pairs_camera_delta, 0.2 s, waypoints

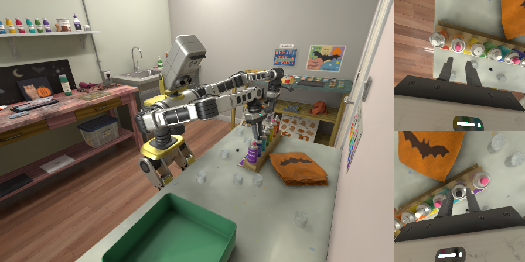R 307 19 998, 20 95 25, -78 31 -55, 31. L 432 -119 1158, 4 89 45, -59 39 -71, 31. Base. Camera 632, -4 -89 -45

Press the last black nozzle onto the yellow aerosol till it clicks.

R: position x=-11 y=-13 z=-18 rotation rx=+0.1 ry=+0.0 rz=-0.2 | L: position x=-20 y=+14 z=-4 rotation rx=+0.2 ry=+0.4 rz=+0.3 | base forward=+0 left=+0 turn_left=+0.0
